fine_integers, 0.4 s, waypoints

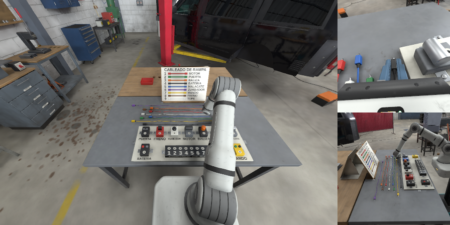R 571 -323 858, -14 -83 -55, -99 17 0, 13. Base. Head 0 46. Camera 4 150 1561, 70 0 -72, 0 -100 0
57147,-32297,85840,14581,-17289,7878,1322,0,0,0,-14,8008

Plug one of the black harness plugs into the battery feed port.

57176,-32000,86709,14581,-17307,7867,46,8,8,-11,-12,8000
